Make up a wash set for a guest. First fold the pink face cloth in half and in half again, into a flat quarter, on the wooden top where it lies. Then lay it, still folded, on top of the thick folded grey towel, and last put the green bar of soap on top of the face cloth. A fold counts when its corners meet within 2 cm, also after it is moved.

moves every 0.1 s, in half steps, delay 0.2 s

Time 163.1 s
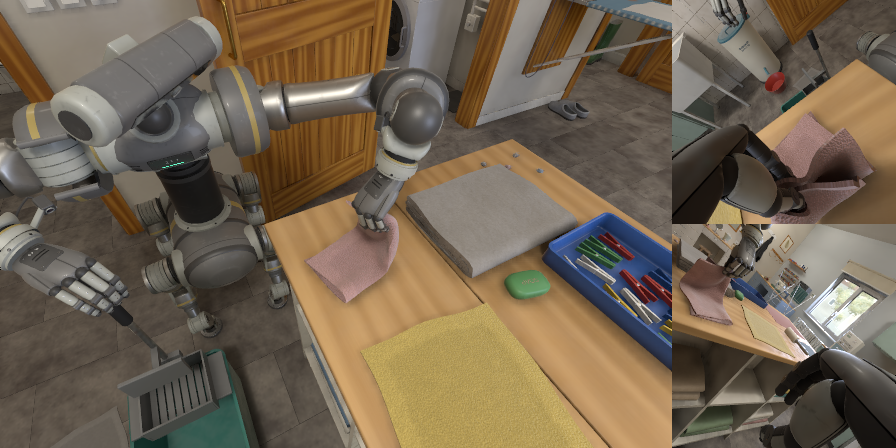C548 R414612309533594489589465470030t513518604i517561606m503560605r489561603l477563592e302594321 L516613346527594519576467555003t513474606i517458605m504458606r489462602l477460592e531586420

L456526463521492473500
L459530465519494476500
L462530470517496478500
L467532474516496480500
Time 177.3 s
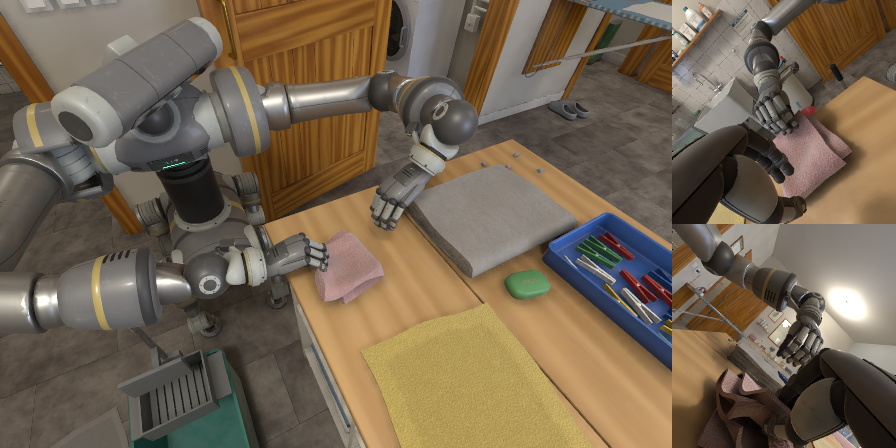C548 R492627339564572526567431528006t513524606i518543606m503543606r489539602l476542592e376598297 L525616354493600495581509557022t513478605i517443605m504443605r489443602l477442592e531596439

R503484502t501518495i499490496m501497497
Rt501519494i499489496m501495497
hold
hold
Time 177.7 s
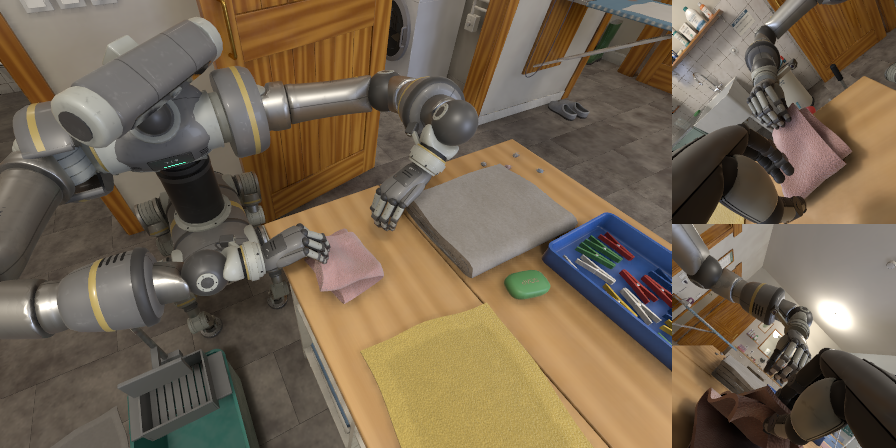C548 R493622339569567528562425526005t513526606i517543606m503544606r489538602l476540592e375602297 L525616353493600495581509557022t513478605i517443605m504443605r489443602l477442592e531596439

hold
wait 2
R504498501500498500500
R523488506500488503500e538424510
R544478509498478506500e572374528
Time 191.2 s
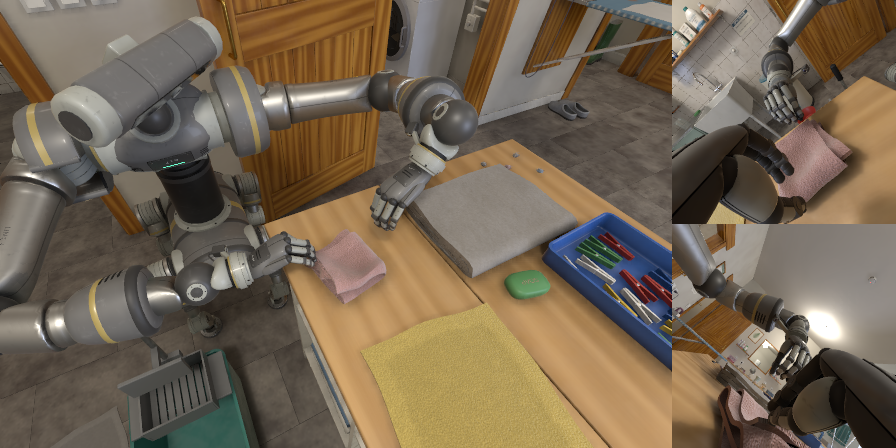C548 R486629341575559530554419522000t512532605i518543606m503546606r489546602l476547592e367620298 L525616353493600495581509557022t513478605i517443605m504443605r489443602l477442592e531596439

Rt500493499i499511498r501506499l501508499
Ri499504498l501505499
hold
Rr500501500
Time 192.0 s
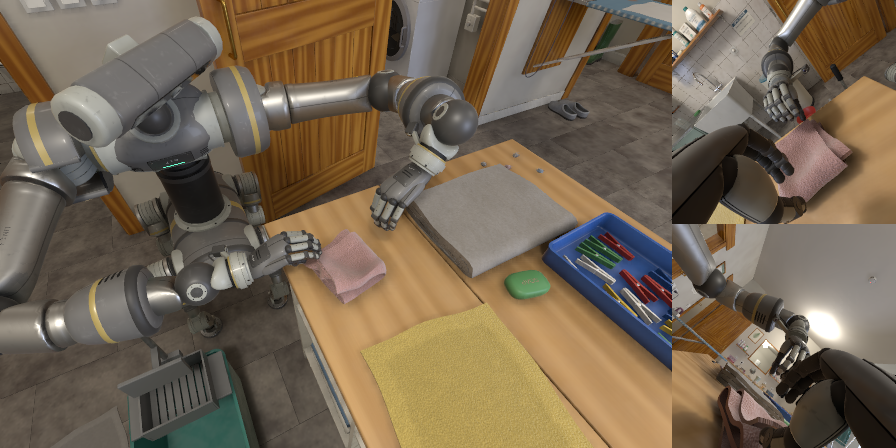C548 R486629341574560530555420523034t512516604i518563605m503562605r490563602l477565591e367619298 L525616353493600495581509557022t513478605i517443605m504443605r489443602l477442592e531596439

R506500505488502529500
R508502503490502525500
R510502503492502519500
R513502503495502516500
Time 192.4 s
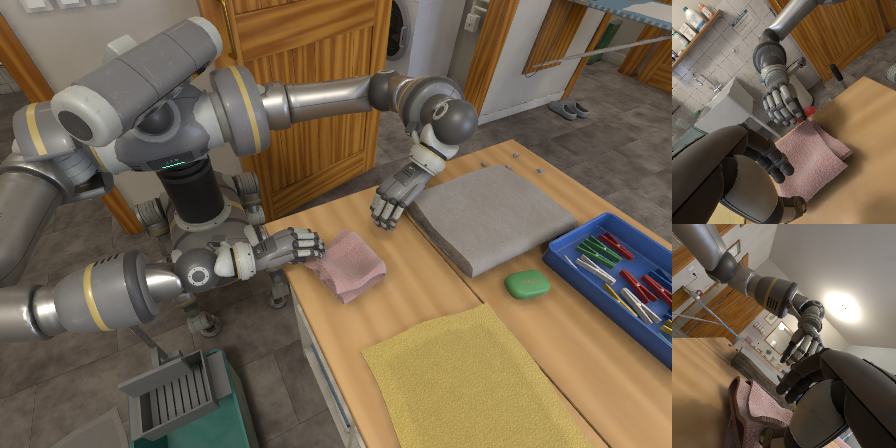C548 R487629342562575525569433528034t512516604i518563605m503563605r490563602l477565591e372603297 L525616354493600495581509557022t513478605i517443605m504443605r489443602l477442592e531596439

R512500504496502512500
R512500501497502508500
R512500501
R512496501
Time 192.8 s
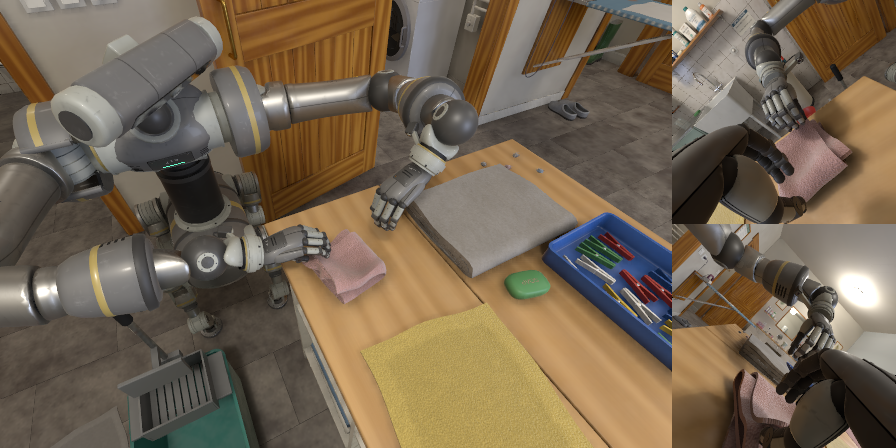C548 R490630343555581521576441529034t512516604i518563605m503563605r490563602l477565591e377595297 L525616354493600495581509557022t513478605i517443605m504443605r489443602l477442592e531596439

R508492503
R506488502
R507486501
R509484502
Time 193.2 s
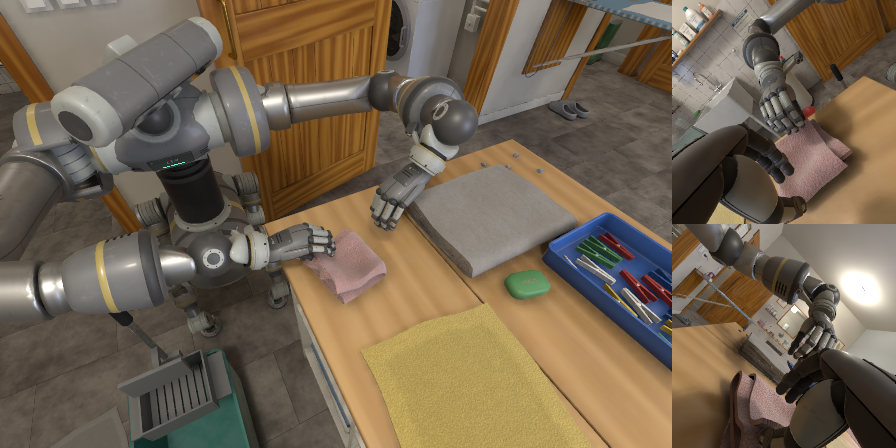C548 R492628343555581521576441529034t512516604i518563605m503563605r490563602l477565591e379593298 L525616353493600495581509557022t513478605i517443605m504443605r489443602l477442592e531596439

R509484502
R510484503
R513486503
R512488501
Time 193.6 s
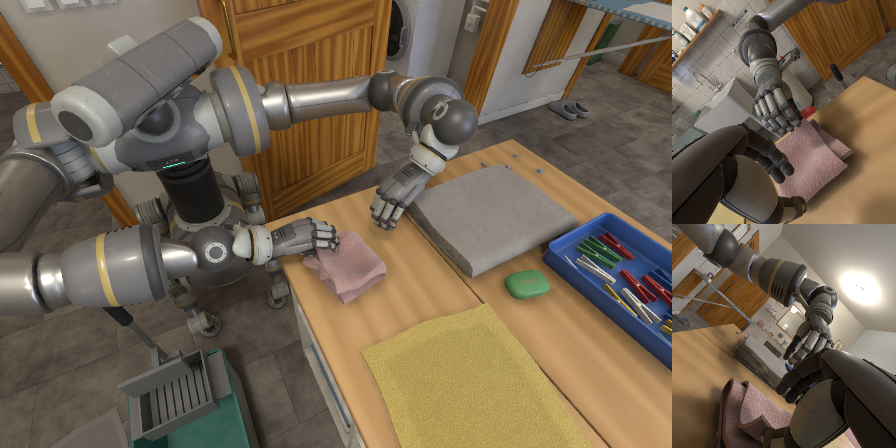C548 R494625343555581521576441529034t512516604i518563605m503563605r490563602l477565591e381589299 L525616353493600495581509557022t513478605i517443605m504443605r489443602l477442592e531596439

hold
hold
hold
R509500505498502506500
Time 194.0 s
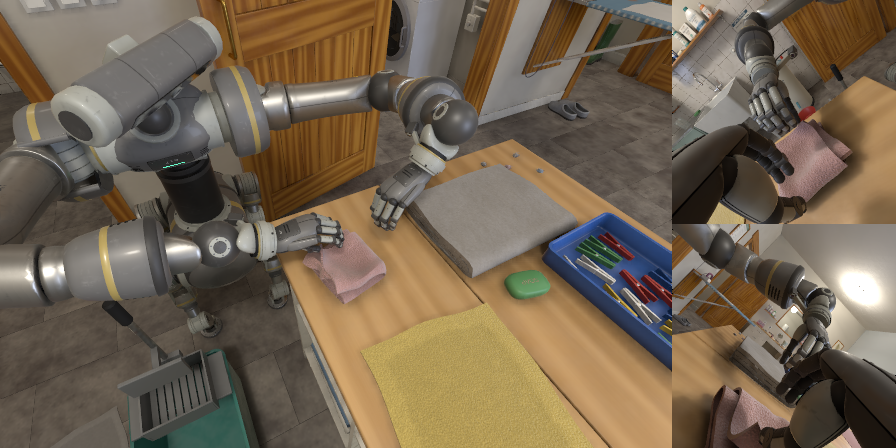C548 R495623344555581521576441529034t512516604i518563605m503563605r490563602l477565591e382587300 L525616353493600495581509557022t513478605i517443605m504443605r489443602l477442592e531596439

R516498505497502510500
R519498505497500508500
R516502502
R510510503
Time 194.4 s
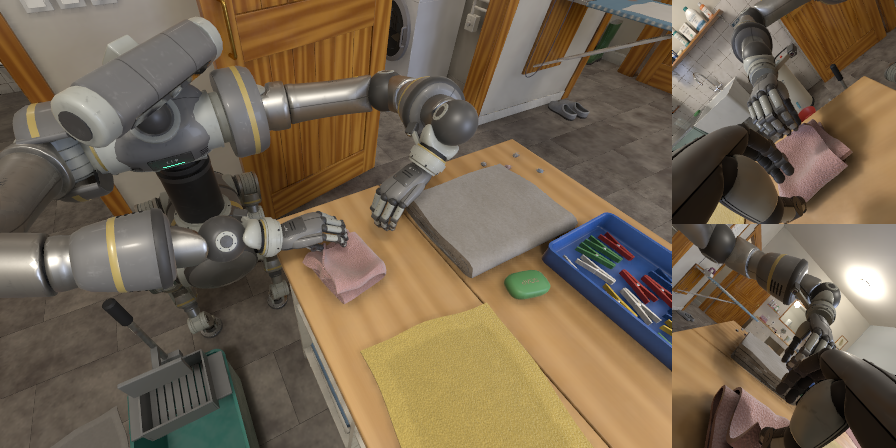C548 R498623344551584519579446529034t512516604i518563605m503563605r490563602l477565591e387580302 L525616354493600495581509557022t513478605i517443605m504443605r489443602l477442592e531596439

R506514502
R503514502
R499514502t500501500i500499500m500498500r500498500l500498500
R497516500t500503500m500499500r500496500l500496500
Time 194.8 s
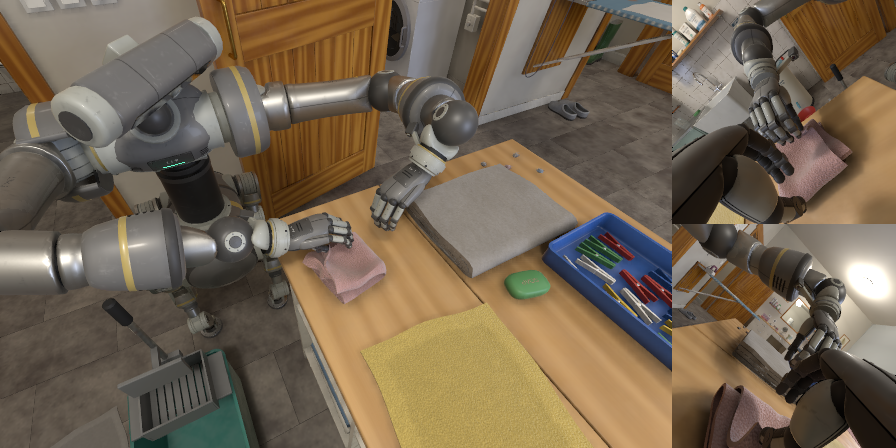C548 R499626345551584519579446529034t512516604i518563605m503563605r490563602l477565591e388584302 L525616354493600495581509557022t513478605i517443605m504443605r489443602l477442592e531596439

R494514501t501508499i500496499m500497499r500494500l500494500
Rt500501500i500499500m500499500r500499500l500499500
R497502500r500502500l500502500
hold
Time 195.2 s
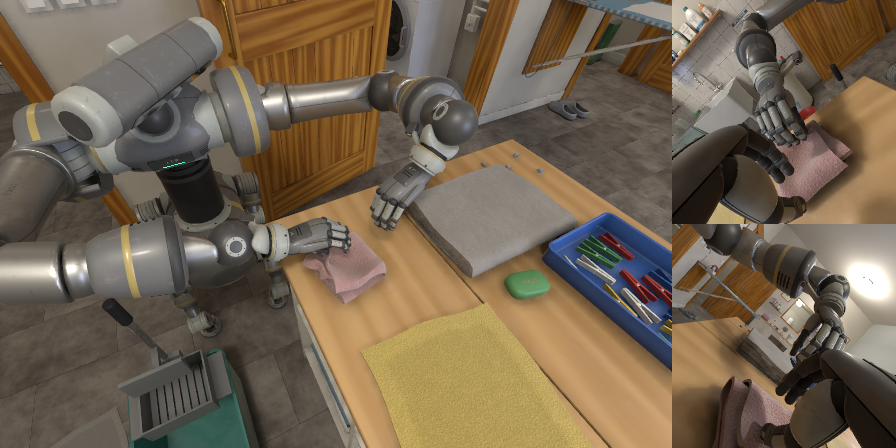C548 R498628345551584519579446529026t513521604i518560605m503560605r490558602l477560591e388587301 L525616353493600495581509557022t513478605i517443605m504443605r489443602l477442592e531596439

hold
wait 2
R494502498
R488506496
R487506494
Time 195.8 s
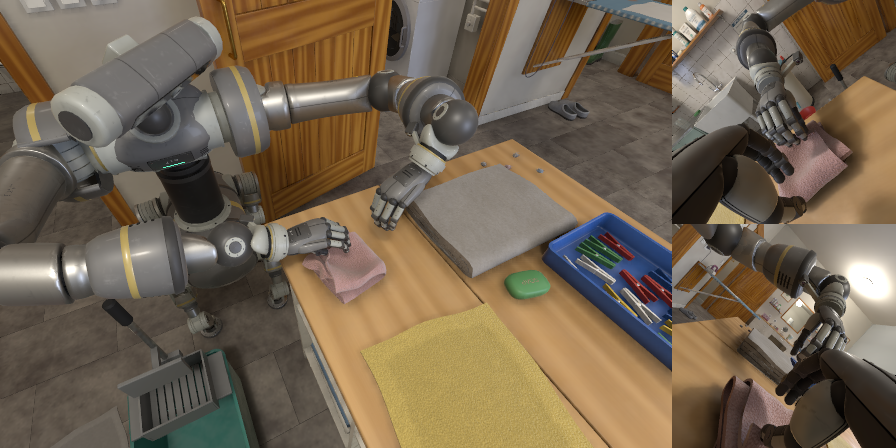C548 R498629345551584519579446529030t513519604i518561605m503560605r490561602l477562591e387588301 L525616354493600495581509557022t513478605i517443605m504443605r489443602l477442592e531596439

R487504494
R490504497
R493504499
R496502499
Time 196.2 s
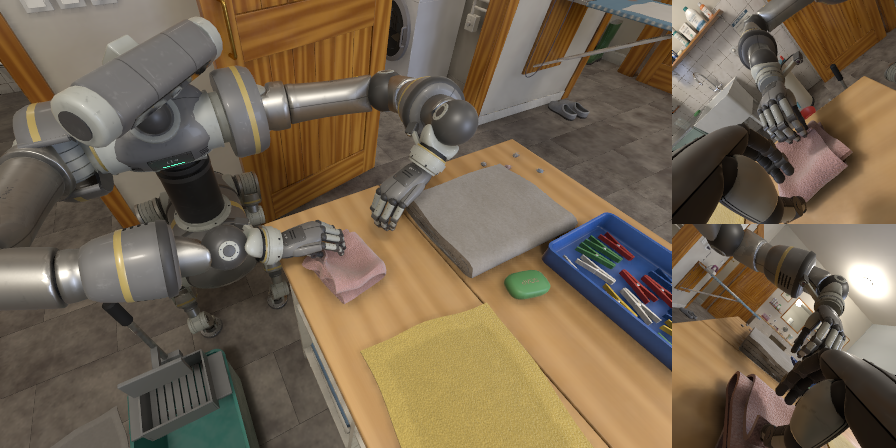C548 R495630344551584519579446529030t513519604i518561605m503560605r490561602l477562591e384589300 L525616354493600495581509557022t513478605i517443605m504443605r489443602l477442592e531596439

hold
hold
hold
R499502502t500502500i500497500m500498500r500497500l500498500
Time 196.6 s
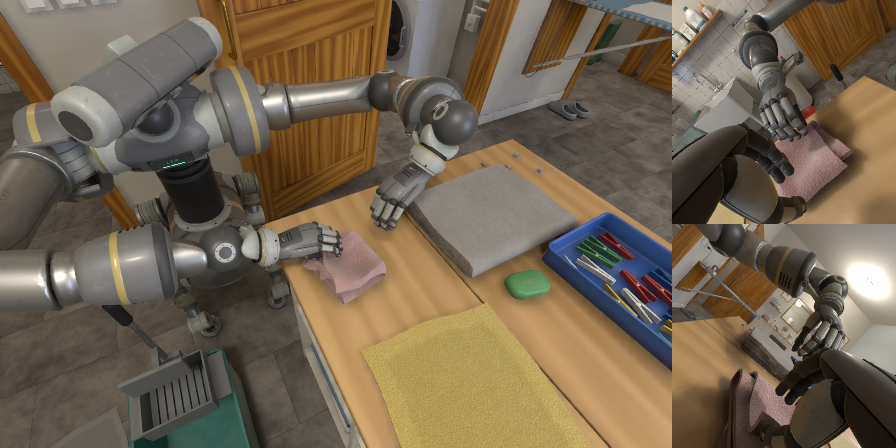C548 R494630344551584519579446529030t513518604i518561605m503560605r490561602l477562591e384589300 L525616353493600495581509557022t513478605i517443605m504443605r489443602l477442592e531596439

R499504502t500504500i500498500r500494500l500495500
R497504500t500501500i500499500r500499500l500498500
R496504499t500503500i500497500m500496500r500498500l500497500
R494504498t500503500i500496500m500495500r500496500l500496500
Rt500504500i500496500m500494500r500495500l500495500
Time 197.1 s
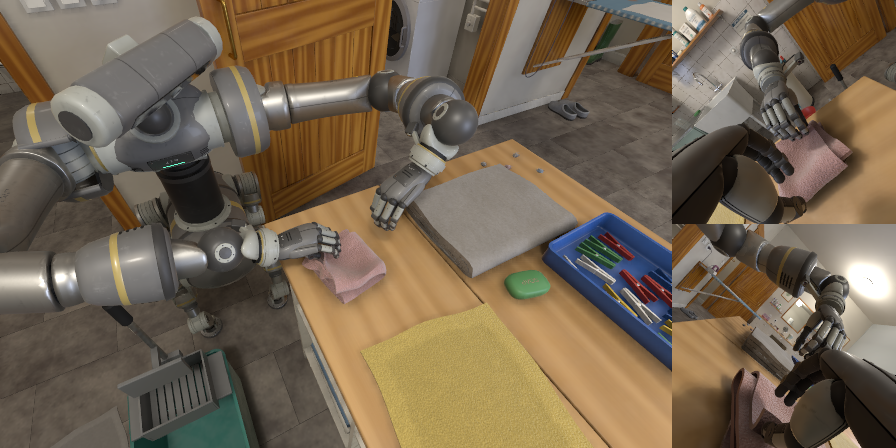C548 R494631344551584519579446529025t513521604i518559605m503558605r490558602l477559591e383591299 L525616353493600495581509557022t513478605i517443605m504443605r489443602l477442592e531596439

R496502499t500504500i500495500m500495500r500495500l500495500
R494504498t500503500i500495500m500495500r500495500l500495500
R494504498t500503500i500495500m500496500r500496500
R496504499t500504500i500495500m500496500r500496500l501496500
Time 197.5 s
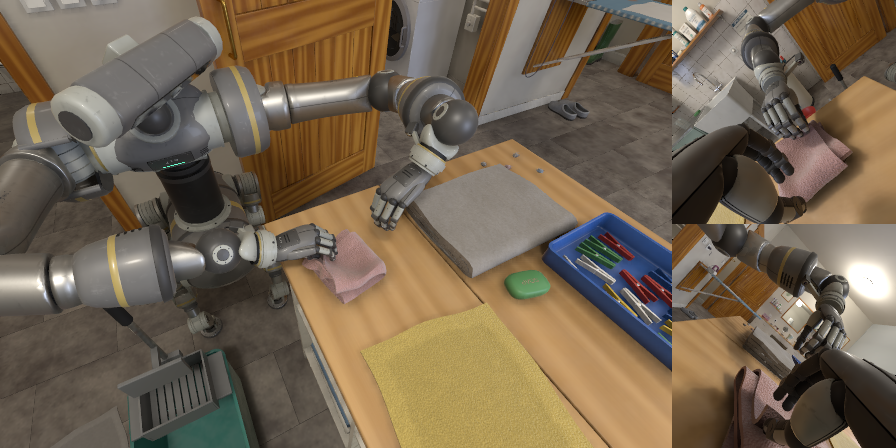C548 R493631344551584519579446529015t513525604i518553605m503552606r490552602l476553591e382591299 L525616354493600495581509557022t513478605i517443605m504443605r489443602l477442592e531596439

Rt500504500i500496500
R498502499t500504500
Rt500502499i500498499m500498499r500497500l500497500
R498500499t500508497i500495498m500496498r500494500l500494500
